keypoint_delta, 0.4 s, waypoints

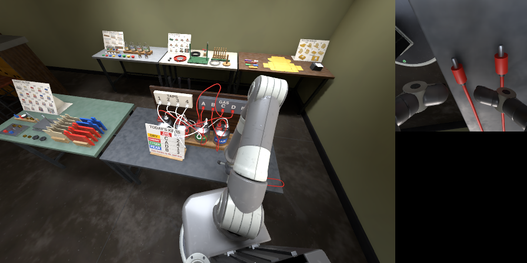R 251 923 345, 20 97 -12, 49 0 87, 30, tips 0 -28 158, 30 125 157, 0 26 160, -30 125 157. Base. Camera 1728, 0 77 64, 100 0 0

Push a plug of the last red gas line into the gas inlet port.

R504544496506499493509499502t500500500i500500499m500500499r500500500 B500500500
